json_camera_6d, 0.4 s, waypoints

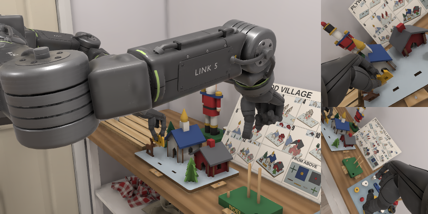R 175 53 654, 3 96 27, 56 -24 80, 24, tips 13 14 91, 14 65 91, 5 36 62, -9 34 55, -18 33 50. L -7 100 1167, 10 95 30, -80 25 -54, 1, tips 12 -31 105, 20 -44 106, 5 -46 105, -9 -35 47, -18 -35 42. Base. Camera 1280, -4 -96 -27
{"right": {"position": [0.175, 0.053, 0.654], "rotation": [-0.831, -0.122, 0.543, 0.555, -0.239, 0.797], "gripper": 0.024, "thumb": [0.013, 0.014, 0.091], "index": [0.014, 0.065, 0.091], "middle": [0.005, 0.036, 0.062], "ring": [-0.009, 0.034, 0.055], "little": [-0.018, 0.033, 0.050]}, "left": {"position": [-0.007, 0.100, 1.167], "rotation": [0.589, 0.182, -0.787, -0.802, 0.253, -0.541], "gripper": 0.001, "thumb": [0.012, -0.031, 0.105], "index": [0.020, -0.044, 0.106], "middle": [0.005, -0.046, 0.105], "ring": [-0.009, -0.035, 0.047], "little": [-0.018, -0.035, 0.042]}, "base": [0.000, 0.000, 0.000]}

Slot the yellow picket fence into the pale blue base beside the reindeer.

{"right": {"position": [0.175, 0.053, 0.654], "rotation": [-0.831, -0.122, 0.543, 0.555, -0.238, 0.797], "gripper": 0.025, "thumb": [0.013, 0.013, 0.091], "index": [0.014, 0.065, 0.091], "middle": [0.005, 0.037, 0.062], "ring": [-0.009, 0.034, 0.055], "little": [-0.018, 0.033, 0.049]}, "left": {"position": [-0.002, 0.151, 1.176], "rotation": [0.588, 0.180, -0.789, -0.803, 0.252, -0.540], "gripper": 0.000, "thumb": [0.016, -0.046, 0.099], "index": [0.018, -0.035, 0.102], "middle": [0.005, -0.039, 0.101], "ring": [-0.009, -0.036, 0.047], "little": [-0.018, -0.035, 0.042]}, "base": [0.000, 0.000, 0.000]}
